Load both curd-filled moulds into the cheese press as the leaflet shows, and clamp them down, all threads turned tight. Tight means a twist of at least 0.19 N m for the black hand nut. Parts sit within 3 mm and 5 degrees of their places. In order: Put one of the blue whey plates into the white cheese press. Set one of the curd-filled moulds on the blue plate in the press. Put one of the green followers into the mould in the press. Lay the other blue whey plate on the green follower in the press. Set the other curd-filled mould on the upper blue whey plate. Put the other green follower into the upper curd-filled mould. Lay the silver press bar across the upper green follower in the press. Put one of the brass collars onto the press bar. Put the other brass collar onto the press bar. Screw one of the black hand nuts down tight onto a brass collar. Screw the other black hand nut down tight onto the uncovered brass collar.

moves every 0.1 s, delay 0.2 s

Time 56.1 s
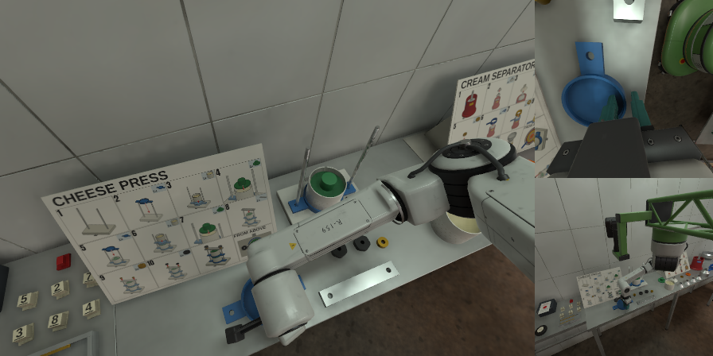C555 R510663264500600500556500417026e578574302

R500500500500500500474
hold
hold
hold
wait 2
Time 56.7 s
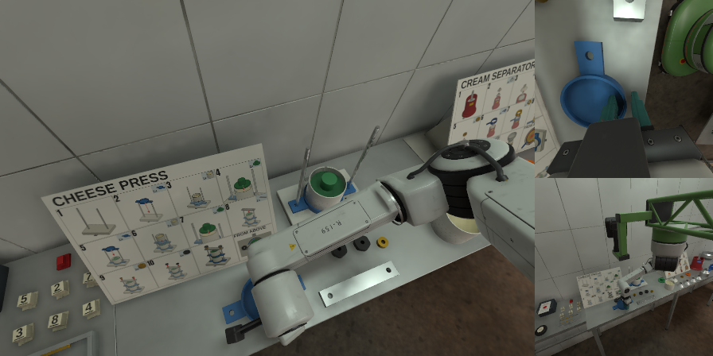C555 R510663264500600500556500417019e578574302

hold
hold
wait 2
R502488501
R504476504
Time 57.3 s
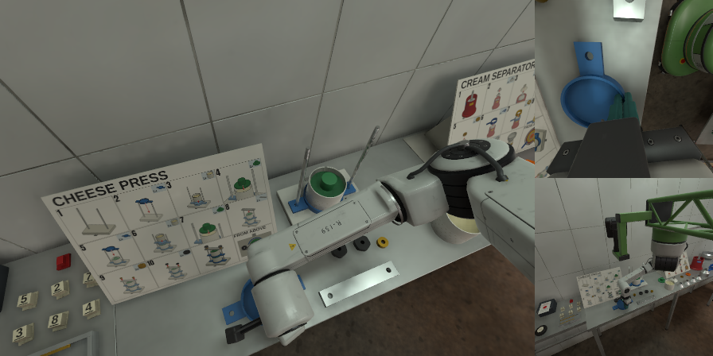C555 R510663264500600500556500417006e578574302

R511466512
R520462519e528469509
R526459526e536462507
R529459528e538458504
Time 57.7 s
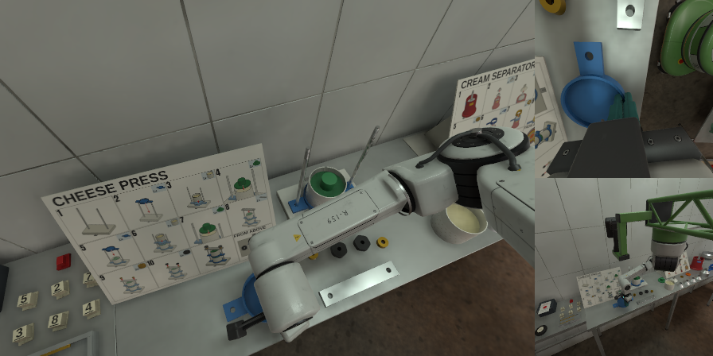C555 R513652268500600500556500417006e585565305

R529459529e538456500
R529459528
R529458529500501500500
R529459529
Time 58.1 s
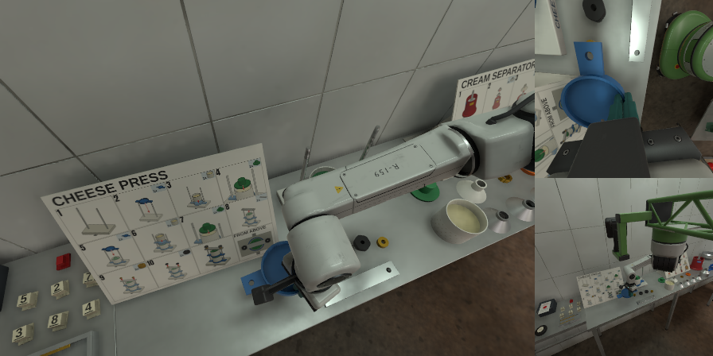C555 R525635279500600500556500417006e601547305

R530459529
R529459529
R529459529
R529459529e531464473
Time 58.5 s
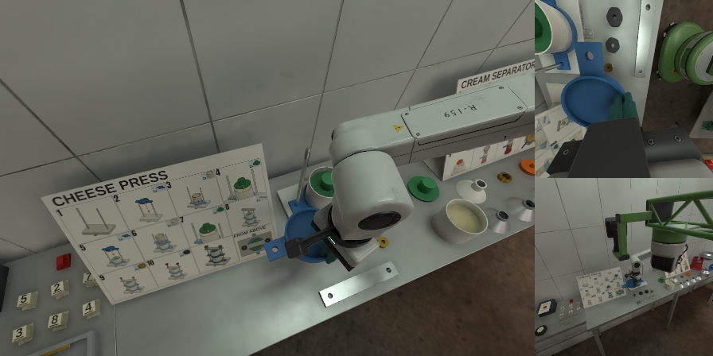C555 R538618291500600500555500416006e616527299

R530459529
R529460528500501500500
R525465525
R520472520
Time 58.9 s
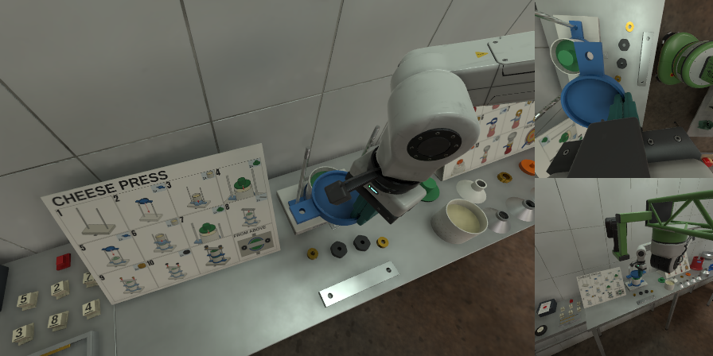C555 R550600303500600500555500416006e627513287

R514480513
R509488508501500499500
R503494504
R501498502
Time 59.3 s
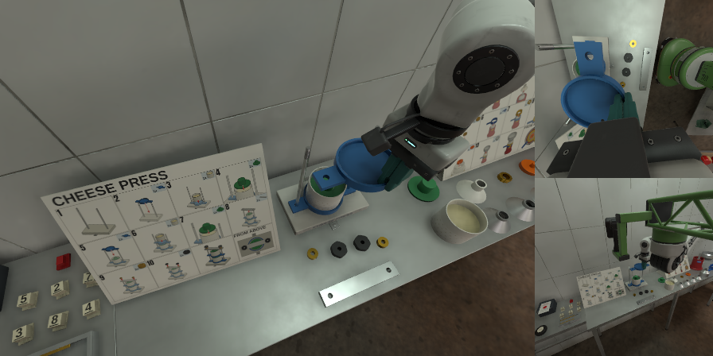C555 R558590311500600499554500416006e631507282

hold
hold
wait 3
R496500510500501501500
R491500521
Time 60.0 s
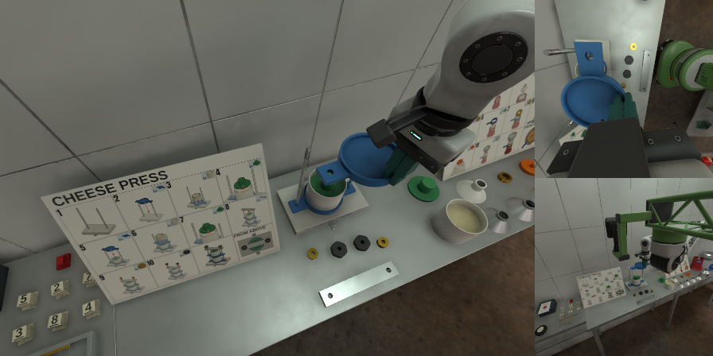C555 R558589312501600500554500416005e631506282

R488501529
R488501530501500501500
R489501529
R490501526
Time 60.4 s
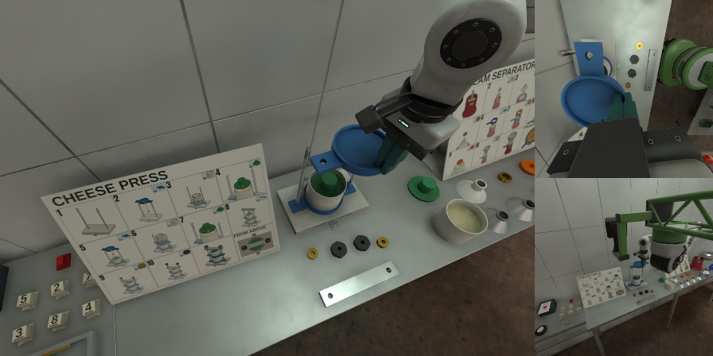C555 R555590321500600500553500415005e626509288

R493504518
R497507508
R499509502
R500509500
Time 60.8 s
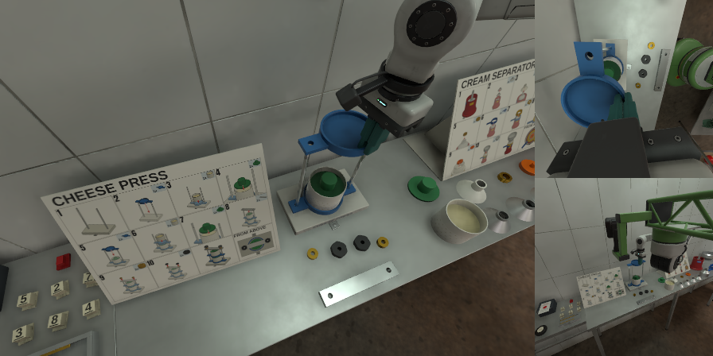C555 R551591330499600500553500415005e622511292

R500509500500501500500
R500507500
R500504500
hold
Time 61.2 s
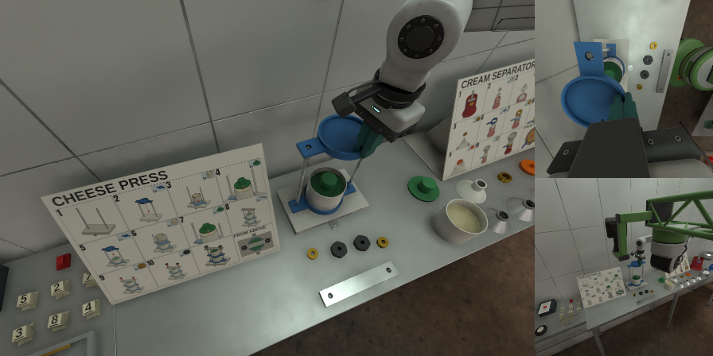C555 R551595330499600500553500415005e622514293

hold
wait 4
R500501500
R500503500
R500504500501499501500
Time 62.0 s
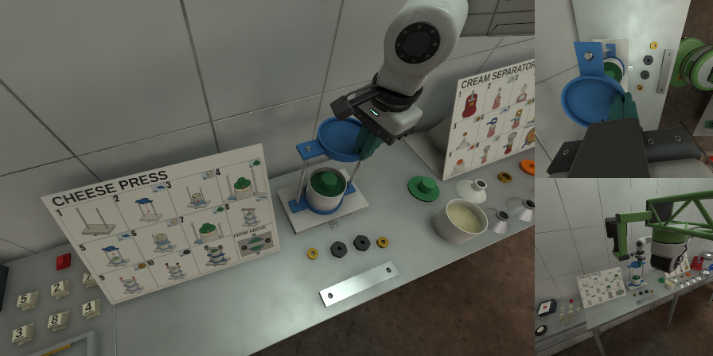C555 R551596330499600500553500415005e622514293

R500504500
R500505500
R500505500
R500504500
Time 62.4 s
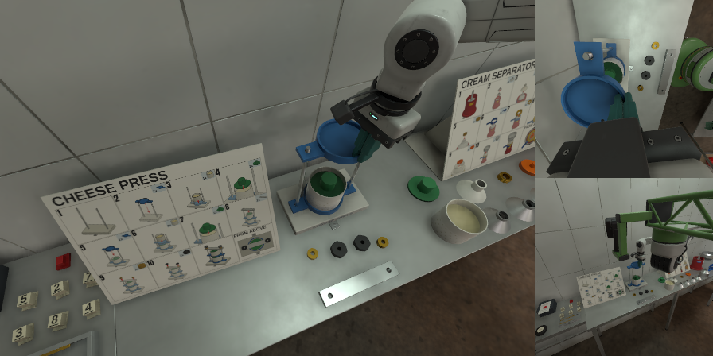C555 R551598330499600501553501416005e622515293

R500504500
R500505500
R500505499
R500505499
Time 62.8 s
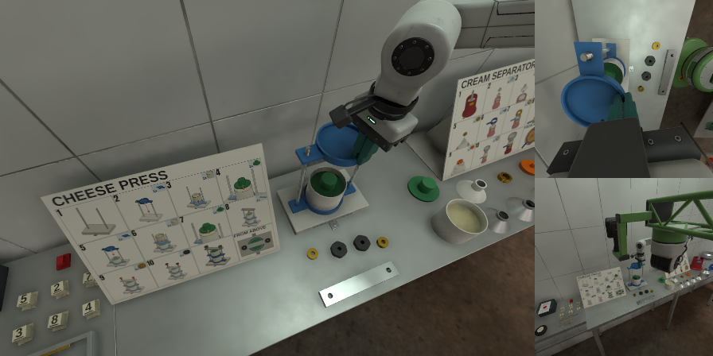C555 R551601330499600501553501415005e622517294

R500504500
R500503500
hold
hold
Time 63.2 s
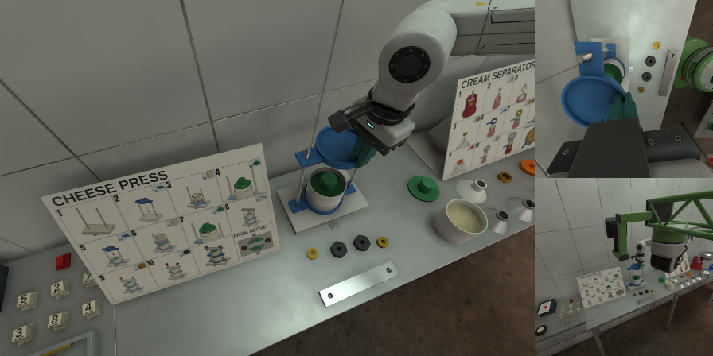C555 R551603330499600501553501415005e622518294

hold
R500510500
R500521500
R500531500
R500535500
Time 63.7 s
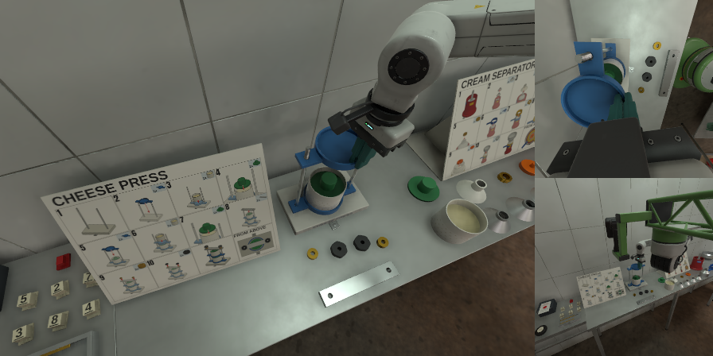C555 R551606330499600501553501416005e621521294

R500537500
R500536500
R500531500
R500526499
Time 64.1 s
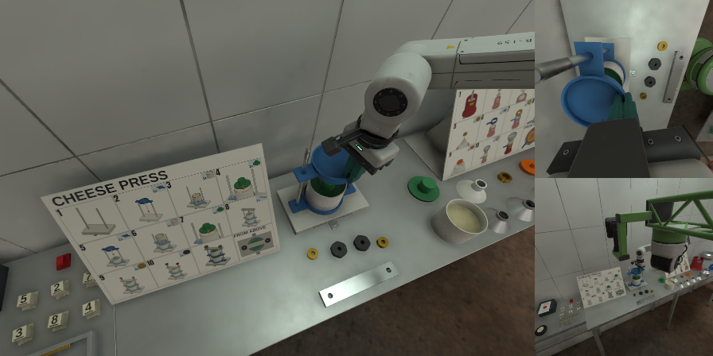C555 R551621330499600501553501415005e619530296

R500517500
R500511500
R500504500
hold
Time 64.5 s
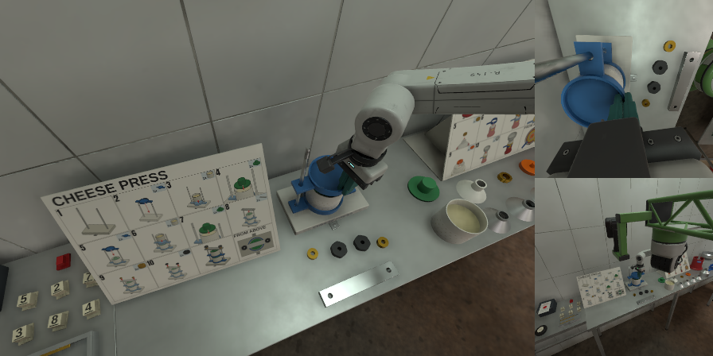C555 R551630330499600501553501415005e618535297

hold
hold
R500499500500500500518
hold
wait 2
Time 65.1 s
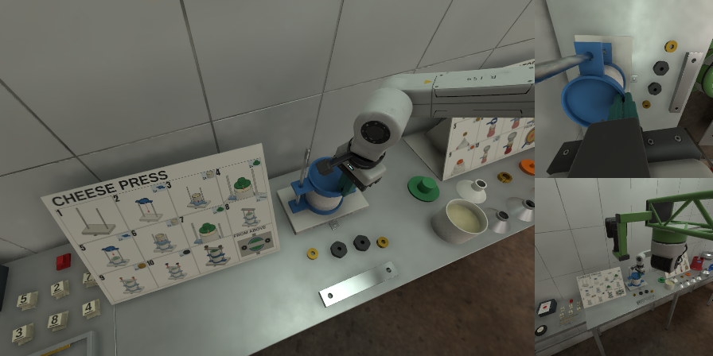C555 R551631330499600501553501416005e618535297

R500499500
hold
hold
hold
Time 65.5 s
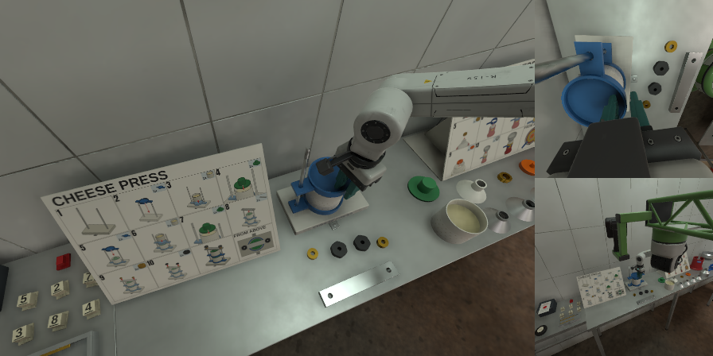C555 R551631330499600501553501416023e618535297

hold
R501491498499500499500
R502482495
R506480485
R512485473500500499503e517489486
R520490466
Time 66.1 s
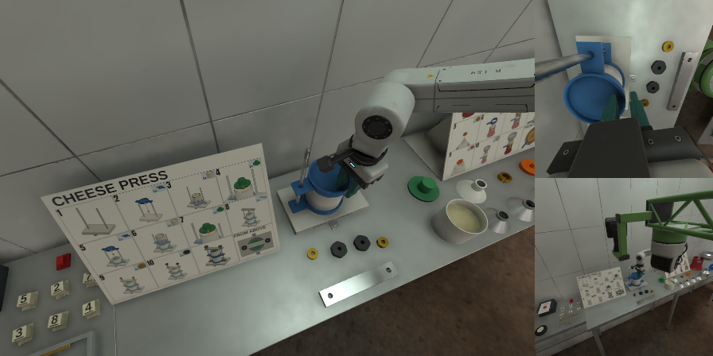C555 R552626329500600500554500416023e620531295

R528493466500501500500
R540499475
R548504486
R553508493
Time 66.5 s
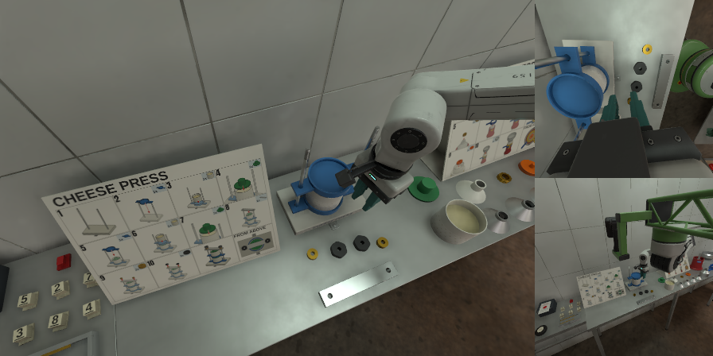C555 R561623315500600501553500415026e631527284

R554510497
R555510498500501500500
R555510498
R554510498500501499500
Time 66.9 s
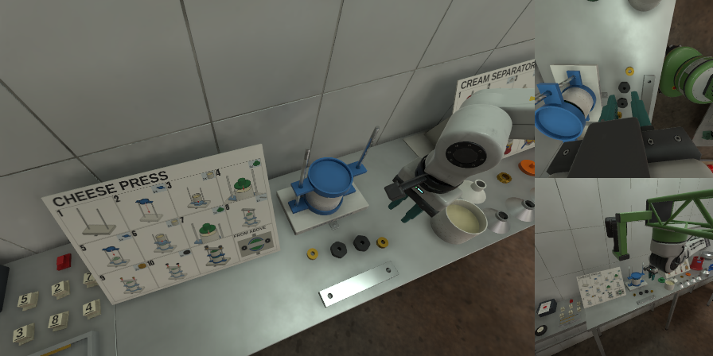C555 R583626313500600500553500415026e642525269

R554510498e514503469
R554511498500501500500e512508468
R554510498
R554510498500501500500
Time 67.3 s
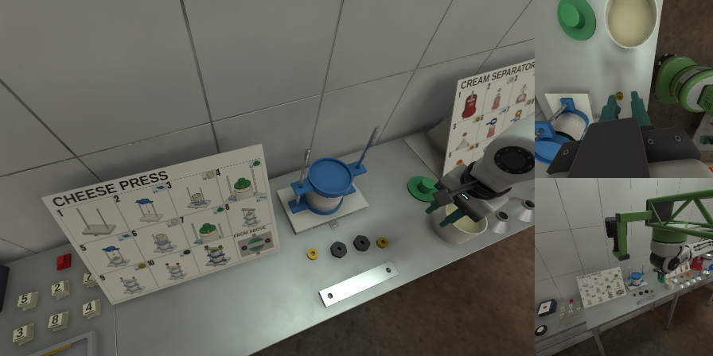C555 R606631312500600500552500414026e648527255

R552510498
R545509498
R536507498
R525504499
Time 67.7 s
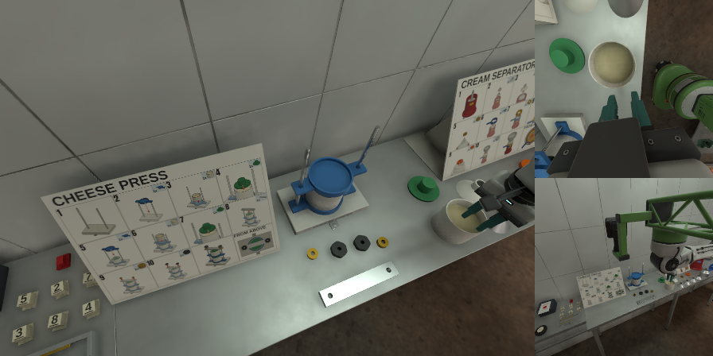C555 R628635311500600500551500414026e650529246

R515502500
R506501500
hold
hold
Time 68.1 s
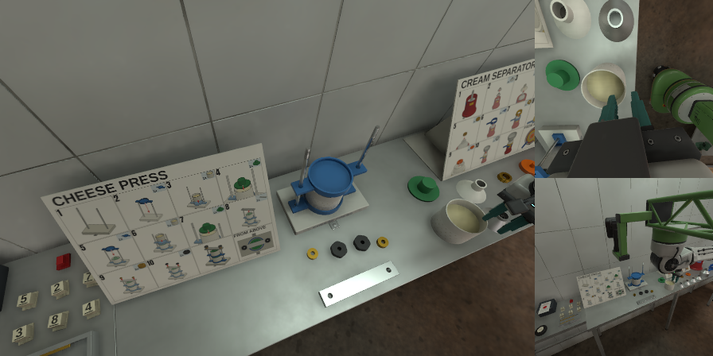C555 R637637311500600500551500414026e651531244

hold
hold
R500508500
R500517499
R499522499
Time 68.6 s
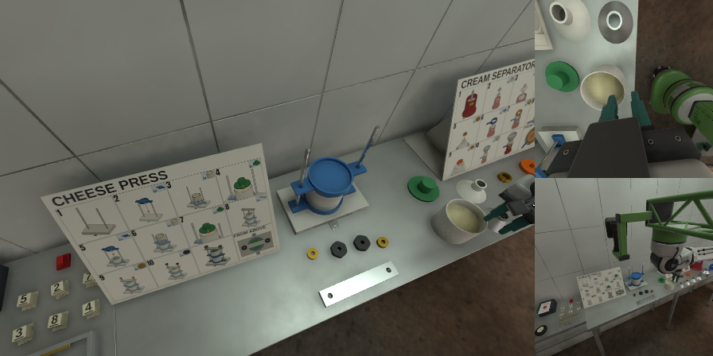C555 R637637310500600500551500414026e650531244

R500521500
R499521500
R500519500
R500515500
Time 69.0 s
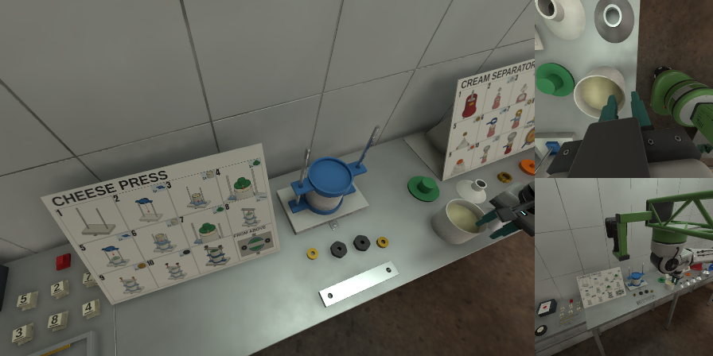C555 R637646310500600500551500414026e649538246

R501509500
R500504499
R500501499
hold
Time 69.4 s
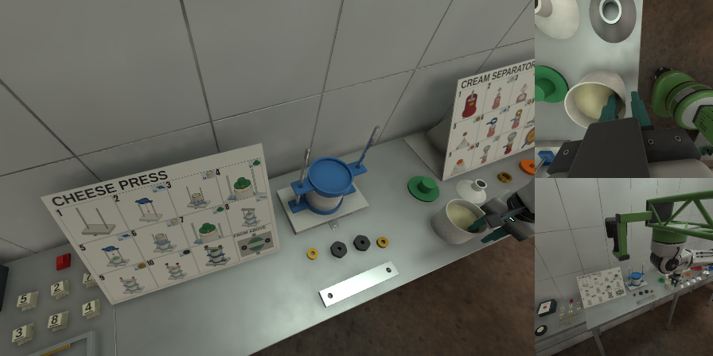C555 R637651310500600500551500414026e649541247

R500500500500501500473
hold
hold
hold
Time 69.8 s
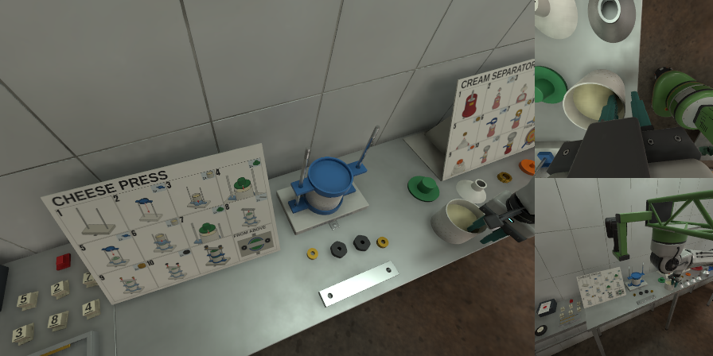C555 R637652310500600500550500413026e649541247

hold
hold
hold
hold
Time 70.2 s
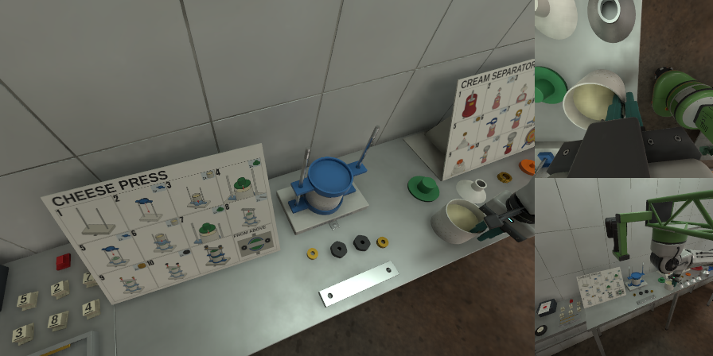C555 R637652310500600500550500413005e649541247

hold
hold
R498489500
R494477499
R482467499
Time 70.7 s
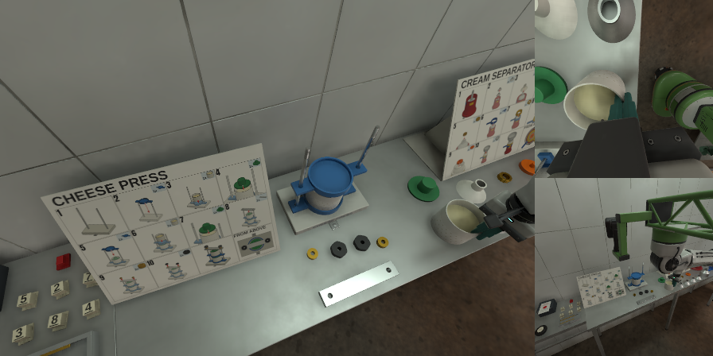C555 R637651310500600500550500413005e649540247

R470464496500499500500
R460464496e501474503
R457465495
R455465494501499501500
